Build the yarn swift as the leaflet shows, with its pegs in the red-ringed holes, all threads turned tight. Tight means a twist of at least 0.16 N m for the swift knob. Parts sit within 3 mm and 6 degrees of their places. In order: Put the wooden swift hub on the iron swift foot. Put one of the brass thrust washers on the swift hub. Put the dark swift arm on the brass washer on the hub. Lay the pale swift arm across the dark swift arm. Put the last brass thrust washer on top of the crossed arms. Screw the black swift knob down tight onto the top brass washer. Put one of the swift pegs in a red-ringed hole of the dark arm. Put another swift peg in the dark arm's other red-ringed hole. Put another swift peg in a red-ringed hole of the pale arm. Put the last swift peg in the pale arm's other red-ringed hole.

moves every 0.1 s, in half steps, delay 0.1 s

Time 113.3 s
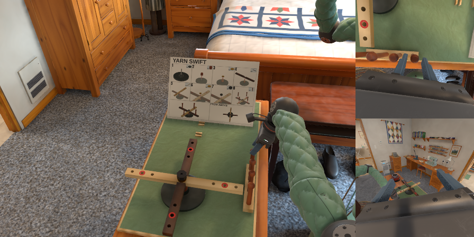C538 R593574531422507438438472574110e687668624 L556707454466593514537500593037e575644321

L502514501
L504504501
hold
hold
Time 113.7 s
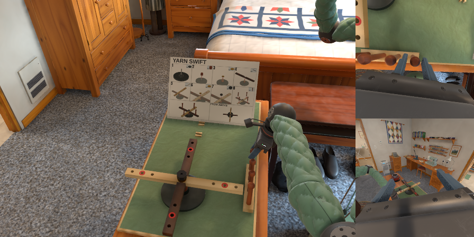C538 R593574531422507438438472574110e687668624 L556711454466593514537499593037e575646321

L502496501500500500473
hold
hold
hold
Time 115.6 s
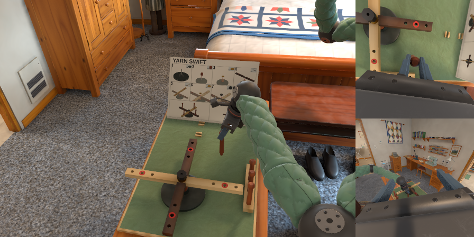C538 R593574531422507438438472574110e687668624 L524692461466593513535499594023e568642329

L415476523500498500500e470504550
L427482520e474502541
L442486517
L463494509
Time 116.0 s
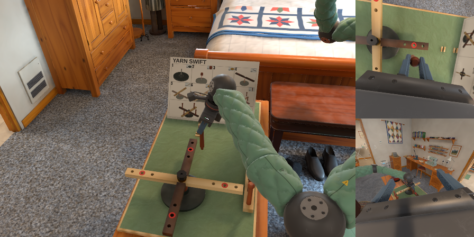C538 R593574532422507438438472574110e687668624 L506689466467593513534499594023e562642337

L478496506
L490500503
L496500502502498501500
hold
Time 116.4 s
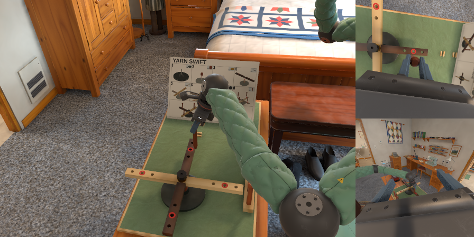C538 R593574531422507438438472574110e687668624 L501689467466593513534499594023e561642340

hold
hold
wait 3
L494500505
L483504510
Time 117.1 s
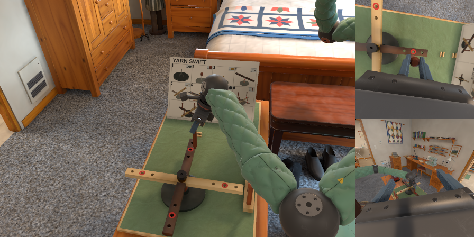C538 R593574531422507438438472574110e687668624 L501689467466593514534499594023e561643340

L482506511497500500500
L486508509
L492508507
L500508503
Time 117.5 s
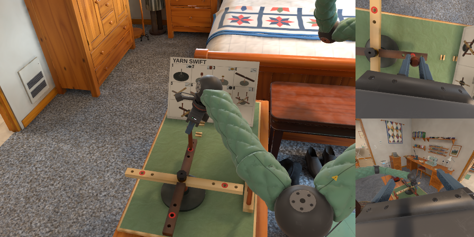C538 R593574532422507438438472574110e687668624 L496692469466593512534500594023e559644343

L503510502496500502500
L505512506493500502500
L504514508490500503500
L504512508490500503500
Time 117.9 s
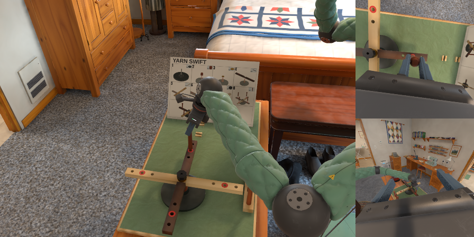C538 R594574531422507438438472574110e687668624 L497695470465593509534503594023e559645345

hold
hold
hold
L503506500
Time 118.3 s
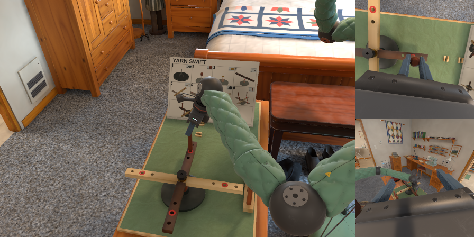C538 R593574532422507438438472574110e687668624 L497696471464593506534507594023e558646347

L503512500
L503514500
L503512500
L503510500
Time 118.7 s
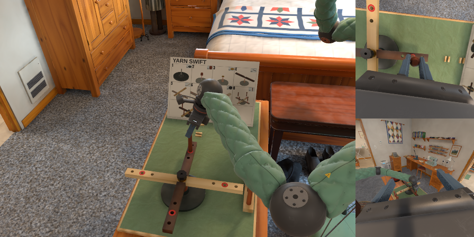C538 R593574531422507438438472574110e687668624 L497698471464593506534507594023e558647347

L504506501
hold
hold
L503504500
hold
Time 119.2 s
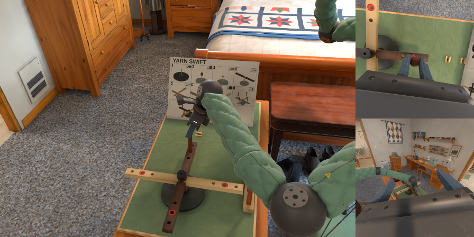C538 R594574531422507438438472574110e687668624 L497699471464593506534507594023e558647348

L503502500
L502494497504500498500
L502486494507500498500
L500482493510500497500
L500480493510500497514
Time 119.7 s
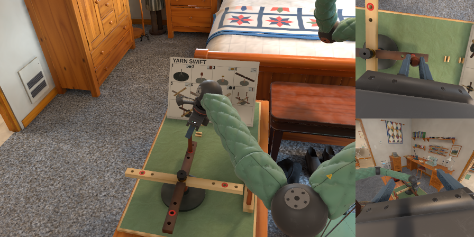C538 R593574532422507438438472574110e687668624 L497698470465593508534504594023e559647346

hold
L503492500
hold
hold
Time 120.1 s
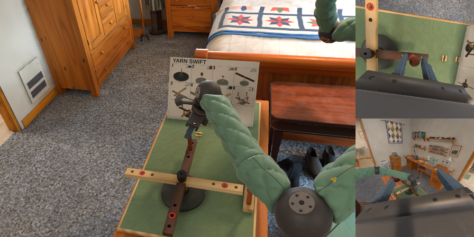C538 R594574531422507438438472574110e687668624 L496696469466593512534500594037e560646344

hold
hold
hold
L504480501
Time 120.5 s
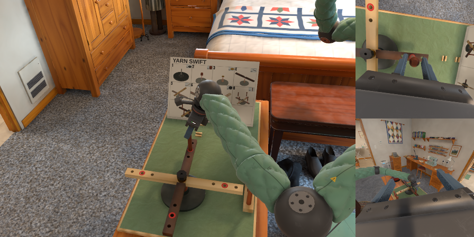C538 R593574531422507438438472574110e687668624 L496696469466593512534500594037e560646344

L508462499
L531450486500498500500
L557448471
L582466462500498500500e518478456
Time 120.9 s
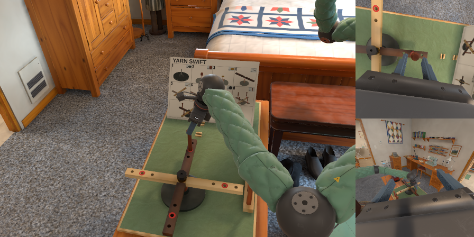C538 R593574532422507438438472574110e687668624 L500688467466593512533500594037e560644342

L593492453500496500500
L599510452
L599520452500498500500
L597524451500496500500
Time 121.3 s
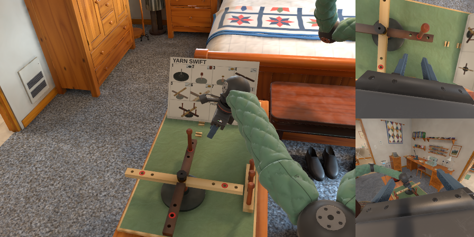C538 R594573531422507438438472574110e687668624 L520687457465593512531500595037e567639329

L593526453
L594528456498498499500
L595530454498498499500e531486463
L583528460500496500500e526486469
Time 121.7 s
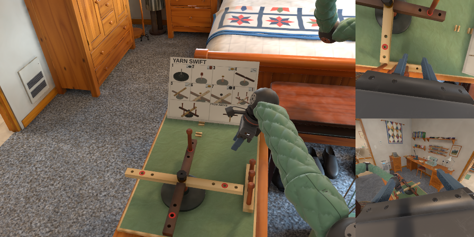C538 R593574531422507438438472574110e687668624 L540694447465593511529500596037e575637317

L568524466
L547520478
L527514488
L516510495
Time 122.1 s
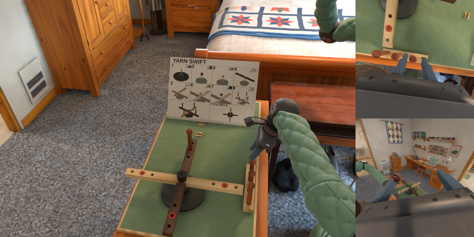C538 R594573531422507438438472574110e687668624 L553699441464593510527500596037e581633310

L510506497
hold
hold
hold
hold
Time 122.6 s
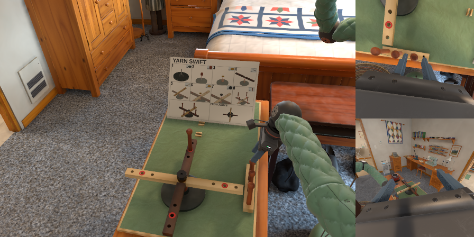C538 R593574531422507438438472574110e687668624 L554701440464593510527500596037e582633310

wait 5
L502498501
hold
hold
hold
L502512501499498502500
L499528502
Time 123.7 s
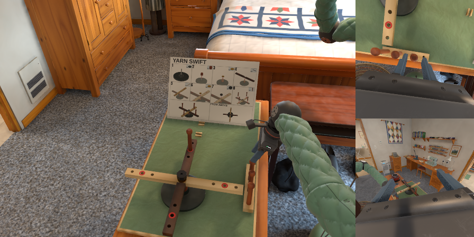C538 R593574531422507438438472574110e687668624 L554701440464593510527500596037e582633310

L499540502
L499542502
L500530503
L499512502
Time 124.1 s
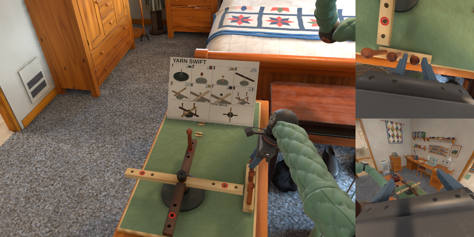C538 R593574531422507438438472574110e687668624 L553710440464593509527500596037e582637311

hold
L504498501
L504496501500500500473
hold
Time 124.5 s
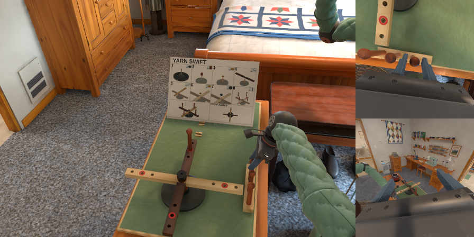C538 R593574531422507438438472574110e687668624 L553711441464593510527500596037e582638312

hold
hold
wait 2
L503480500
L501460498
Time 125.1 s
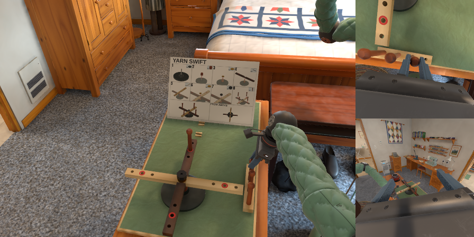C538 R593574531422507438438472574110e687668624 L552711441464593510527500596023e582638312

L492434494500496500500
L481418486500492500500
L459420471500492500500
L440432457500492500500
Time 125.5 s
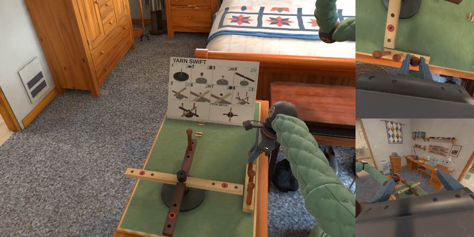C538 R593574531422507438438472574110e687668624 L550699439464593509524500597023e582633309

L426448449500490500500
L416462442499490502500
L413474439499490502500
L415482440500490503500
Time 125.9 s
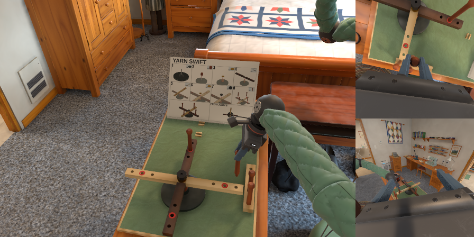C538 R593574531422507438438472574110e687668624 L534688428464593506517501599023e587624303

L413488439499490502500
L413492439500492500500
L411494438500492500500
L413494436499490502500
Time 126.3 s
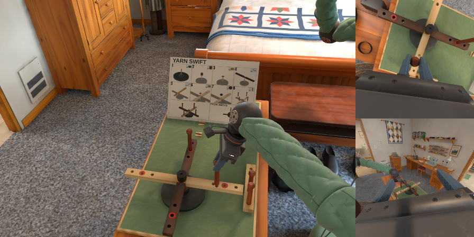C538 R593574531422507438438472574110e687668624 L515686415463593503510500599023e591619300

L413496439499490502500
L415498440499490502500e488506509
L426500449500492503500e486508512
L441500458500494503500e485510514
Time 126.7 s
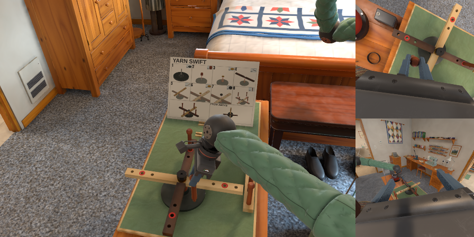C538 R593574531422507438438472574110e687668624 L495686401463593500503501600023e591618299

L462502471500496500500
L476500482
L489500492499498502500
L495502496
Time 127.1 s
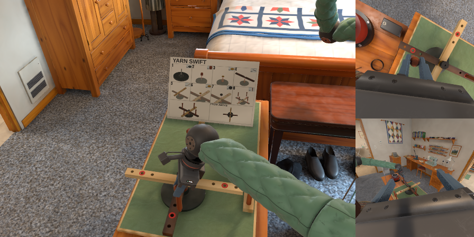C538 R593574531422507438438472574110e687668624 L485687393463593500500500600023e590619300

hold
hold
hold
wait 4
L493502500
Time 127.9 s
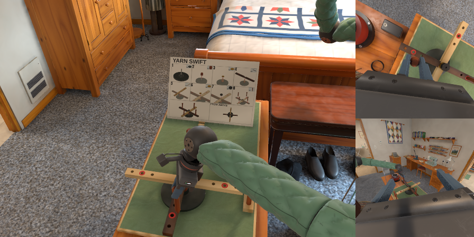C538 R593574531422507438438472574110e687668624 L484688393462593499499501600023e590619301

L483508500
L479512502
L483512502502500501500
L492510501
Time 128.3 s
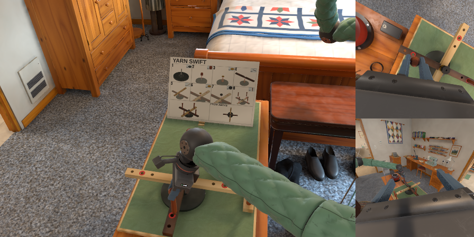C538 R593574531422507438438472574110e687668624 L481690393463593499499501600023e588621302

L498508499
L502508497504500498500
L502512494507500498500
L502512491510500497500
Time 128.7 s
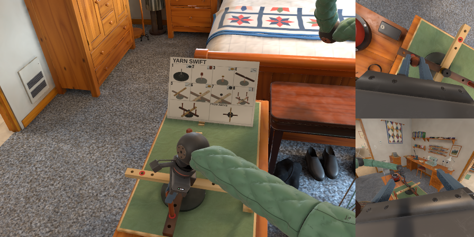C538 R593574531422507438438472574110e687668624 L479693393463593501499499600023e588622303

L500512493508500499500
L501506496504500501500
hold
hold
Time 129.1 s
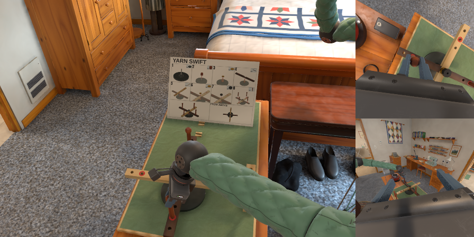C538 R594574531422507438438472574110e687668624 L479695391464593507499493600023e589621301

hold
L503506502
L503512502
L504514501
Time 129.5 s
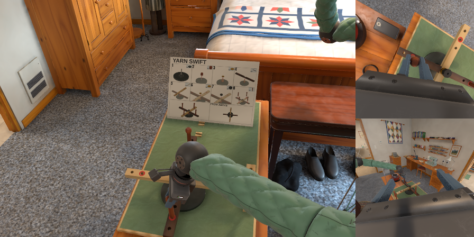C538 R593574531422507438438472574110e687668624 L479696391464593507499493600023e589621301

L504512501
L504510501
L503506502498500499500
L502504501
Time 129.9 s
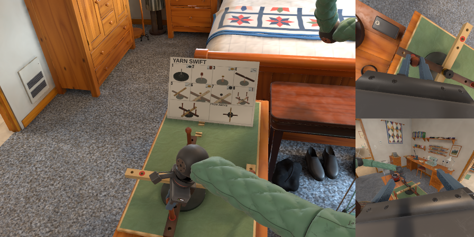C538 R593574531422507438438472574110e687668624 L479699391464593507499492600023e589622301

hold
hold
hold
L503492502496500502500
L504484505492500501500
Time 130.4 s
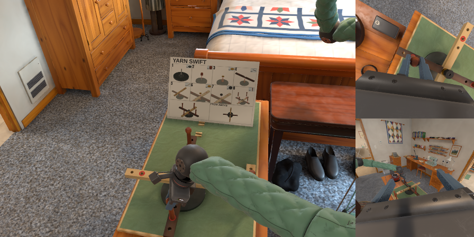C538 R593574531422507438438472574110e687668624 L479699391464593507499492600023e589622302

L501480508489500502500
L501482508490500503514
L504486505
hold
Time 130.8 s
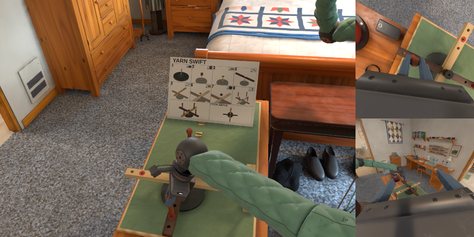C538 R593574531422507438438472574110e687668624 L478696393463593500499499600023e587623303

L504494501499500502500
hold
hold
L502496501
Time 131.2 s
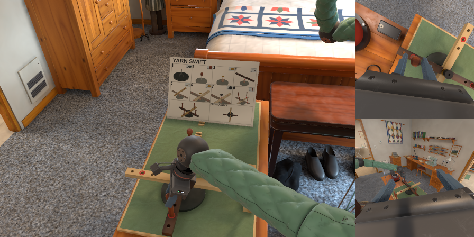C538 R594574531422507438438472574110e687668624 L479696393462593500499500600037e587623303

hold
hold
L504478501
L510460503500502500500
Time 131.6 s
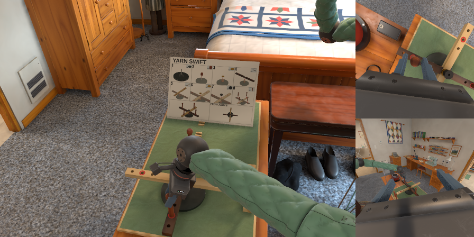C538 R593574531422507438438472574110e687668624 L479695393463593500499500600037e587623303

L535448514500504500500
L564450528500504500500
L587468541500504500500
L599488545500506500500
